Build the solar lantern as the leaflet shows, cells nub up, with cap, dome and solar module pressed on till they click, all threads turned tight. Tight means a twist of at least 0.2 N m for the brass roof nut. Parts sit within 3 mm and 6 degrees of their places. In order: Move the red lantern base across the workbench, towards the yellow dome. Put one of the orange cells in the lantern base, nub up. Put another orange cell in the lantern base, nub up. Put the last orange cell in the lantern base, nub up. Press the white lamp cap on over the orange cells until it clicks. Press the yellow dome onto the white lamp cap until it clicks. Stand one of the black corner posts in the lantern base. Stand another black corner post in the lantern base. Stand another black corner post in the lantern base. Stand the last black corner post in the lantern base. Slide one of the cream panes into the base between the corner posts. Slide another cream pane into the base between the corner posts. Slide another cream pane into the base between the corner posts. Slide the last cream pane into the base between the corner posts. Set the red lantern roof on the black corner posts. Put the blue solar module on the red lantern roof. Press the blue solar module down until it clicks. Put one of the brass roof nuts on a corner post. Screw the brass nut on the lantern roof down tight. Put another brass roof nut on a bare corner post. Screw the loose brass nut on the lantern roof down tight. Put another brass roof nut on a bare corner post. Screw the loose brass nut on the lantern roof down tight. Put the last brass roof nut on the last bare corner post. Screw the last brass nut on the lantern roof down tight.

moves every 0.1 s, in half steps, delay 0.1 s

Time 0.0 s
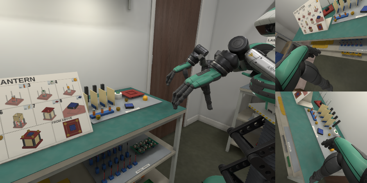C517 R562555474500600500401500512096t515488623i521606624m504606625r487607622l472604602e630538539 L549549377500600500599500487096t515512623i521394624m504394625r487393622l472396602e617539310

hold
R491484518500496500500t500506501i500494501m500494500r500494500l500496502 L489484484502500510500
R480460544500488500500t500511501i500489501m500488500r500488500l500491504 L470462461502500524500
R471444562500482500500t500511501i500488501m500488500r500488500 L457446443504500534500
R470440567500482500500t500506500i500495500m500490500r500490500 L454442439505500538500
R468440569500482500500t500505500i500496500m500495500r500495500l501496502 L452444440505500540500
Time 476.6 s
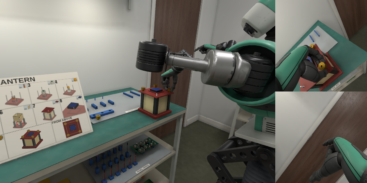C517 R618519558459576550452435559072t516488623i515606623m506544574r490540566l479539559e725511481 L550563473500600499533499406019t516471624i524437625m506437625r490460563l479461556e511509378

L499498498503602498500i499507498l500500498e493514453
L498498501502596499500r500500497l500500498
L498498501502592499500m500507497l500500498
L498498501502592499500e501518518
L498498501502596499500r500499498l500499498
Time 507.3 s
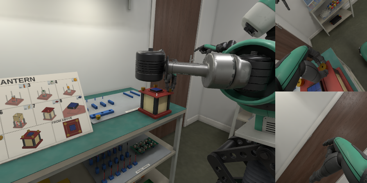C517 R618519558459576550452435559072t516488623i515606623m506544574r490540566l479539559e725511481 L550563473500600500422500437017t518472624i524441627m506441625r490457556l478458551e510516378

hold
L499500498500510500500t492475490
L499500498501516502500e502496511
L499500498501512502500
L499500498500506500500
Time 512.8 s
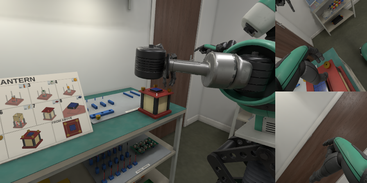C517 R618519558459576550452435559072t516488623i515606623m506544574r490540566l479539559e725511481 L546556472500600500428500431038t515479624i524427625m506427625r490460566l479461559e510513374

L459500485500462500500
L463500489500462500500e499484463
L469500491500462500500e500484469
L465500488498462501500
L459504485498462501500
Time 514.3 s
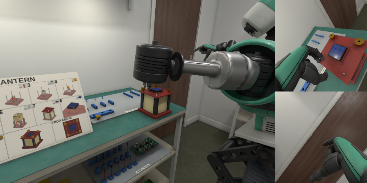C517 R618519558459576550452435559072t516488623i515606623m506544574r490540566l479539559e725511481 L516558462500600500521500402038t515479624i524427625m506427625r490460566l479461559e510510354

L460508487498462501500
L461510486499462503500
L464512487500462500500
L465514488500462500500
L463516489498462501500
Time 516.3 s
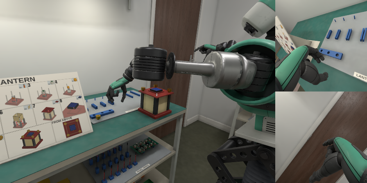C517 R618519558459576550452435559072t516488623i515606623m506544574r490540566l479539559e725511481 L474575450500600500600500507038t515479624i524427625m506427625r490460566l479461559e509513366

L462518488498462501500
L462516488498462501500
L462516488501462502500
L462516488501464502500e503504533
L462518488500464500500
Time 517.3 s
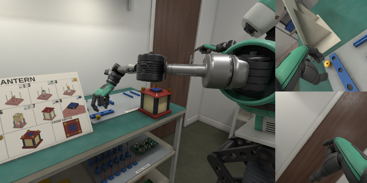C517 R618519558459576550452435559072t516488623i515606623m506544574r490540566l479539559e725511481 L453584443501600500572500569038t515479624i524427625m506427625r490460566l479461559e513520387

L479510492501478502500
hold
hold
hold
hold
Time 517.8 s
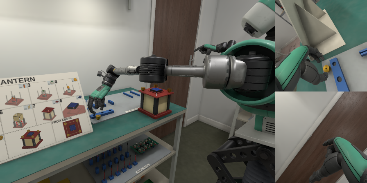C517 R618519558459576550452435559072t516488623i515606623m506544574r490540566l479539559e725511481 L450586442500600500565500576038t515479624i524427625m506427625r490460566l479461559e514522391

hold
L501514497
L503528493
L503538493
L501536497
L500524500
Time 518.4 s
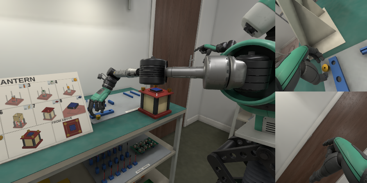C517 R618519558459576550452435559072t516488623i515606623m506544574r490540566l479539559e725511481 L451591442500600500565500576038t515479624i524427625m506427625r490460566l479461559e514524391

L501508502498500501500
hold
Lt500498500i500502500m500503500
Lt500496500i500505500m500505500
Lt500496500m500505500
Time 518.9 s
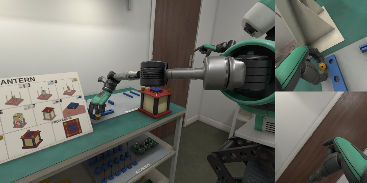C517 R618519558459576550452435559072t516488623i515606623m506544574r490540566l479539559e725511481 L451594442500600499565501576036t515479624i524428625m506428625r490460566l479461559e515526392

Lt500496500i500505500m500505500
Lt500497500i500505500m500505500
Lt500497500i500505500m500505500
Lt500497500i500505500m500505500
Lt500496500i500505500m501505500
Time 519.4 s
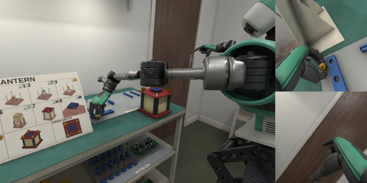C517 R618519558459576550452435559072t516488623i515606623m506544574r490540566l479539559e725511481 L451594442500600499565501576023t515474624i524436625m506436626r490460566l479461559e515526392

Lt500501500i500505500m500500499
Lt500497499i499501499m500503498
Lt501488497i499504498m500506497r500500498l500499498
Lt501483496i499504498m500507498r500500497l501500497
Lt501485496i499505498l501499497
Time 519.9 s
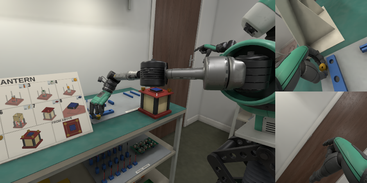C517 R618519558459576550452435559072t516488623i515606623m506544574r490540566l479539559e725511481 L451594442500600500565501576020t515473624i524439625m506438625r490460565l478461558e515526392

Lm499507498r500500497l501499497
Li499506498r500500497
Lm500508497l500500498
Lt500488497r500500497l500500498
hold
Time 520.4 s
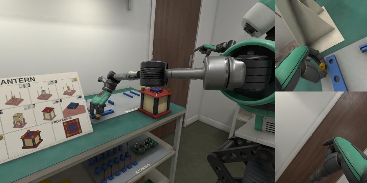C517 R618519558459576550452435559072t516488623i515606623m506544574r490540566l479539559e725511481 L451594442500600500565501576018t516471624i524439625m506437626r490460561l479460555e515526392

Lr500499497l500499498
hold
hold
Li499505499r500499498l500499499
L502494499
L512468500500504500500
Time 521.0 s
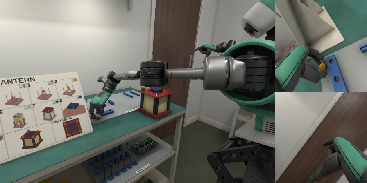C517 R618519558459576550452435559072t516488623i515606623m506544574r490540566l479539559e725511481 L451594442500600499565501576019t516472624i524439625m507437626r490458557l478459552e515526392

L525440503500508500500e483460464
L552434509502518499500t501486496i499506498r500499500e480454447
L577448512501526497500t501484495i499507498m499509496e483464440
L590456514499532498500t501482495m499510496e487472447
L592460513499532498500t501481494i498508497m499511495e491478457
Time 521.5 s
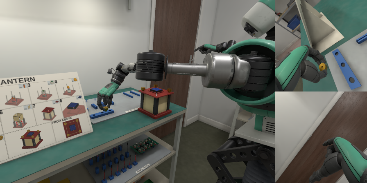C517 R618519558459576550452435559072t516488623i515606623m506544574r490540566l479539559e725511481 L463581444499600500576500565018t516471624i524439625m506438625r490457556l478458551e511518381

L590460514499532498500e494480466
L590460514499532498500e496482474
L591460516502532499500e498482478
L591460516501532497500
L591458516499532498500
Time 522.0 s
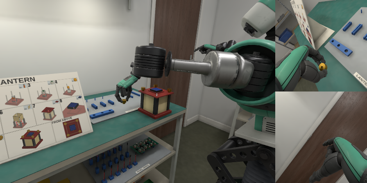C517 R618519558459576550452435559072t516488623i515606623m506544574r490540566l479539559e725511481 L489569447499600500593501538018t516471624i524440625m506438625r490457556l478458551e510511371

L591458516499532498500
L589460517499532498500
L589460517499532498500e502480508
L594458516499532498500e504476514
L597460514499532498500e506478522
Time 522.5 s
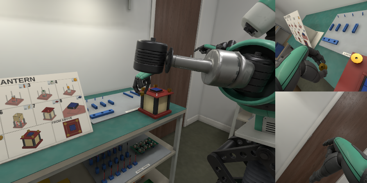C517 R618519558459576550452435559072t516488623i515606623m506544574r490540566l479539559e725511481 L511560451499600500599501513018t516471624i524440625m506438625r490457556l478458551e510508372

L593474515499532498500e505482520
L581492515500530500500
L549502508499520498500
hold
hold
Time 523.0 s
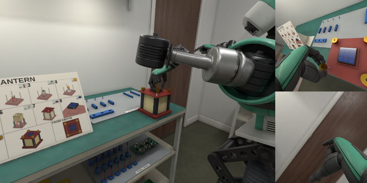C517 R618519558459576550452435559072t516488623i515606623m506544574r490540566l479539559e725511481 L529556454499600499599500489018t516471624i524440625m506438625r490457556l478458551e511505377

Lt499488497i499504499m500508497r499499499
L500498500
hold
hold
L501498502
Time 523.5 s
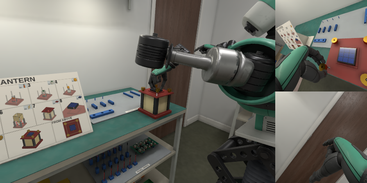C517 R618519558459576550452435559072t516488623i515606623m506544574r490540566l479539559e725511481 L529556454500600499599500489018t515472624i524439625m506438625r489457556l478458551e511505377

hold
hold
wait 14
L499508505499500505500
L497514511496500509500e504490519
hold
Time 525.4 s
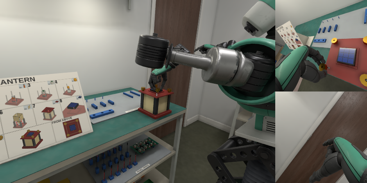C517 R618519558459576550452435559072t516488623i515606623m506544574r490540566l479539559e725511481 L529556454499600499599501489018t515472624i523439625m506438625r489457556l478458551e511505378

L499502503
Lt500487496
hold
hold
Lm500508497
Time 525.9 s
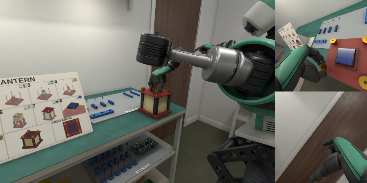C517 R618519558459576550452435559072t516488623i515606623m506544574r490540566l479539559e725511481 L529558455496600498599504489018t515471624i524439625m506438625r489457556l478458551e512503380

hold
hold
L499500498
hold
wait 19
L503498501497500499500e502488503
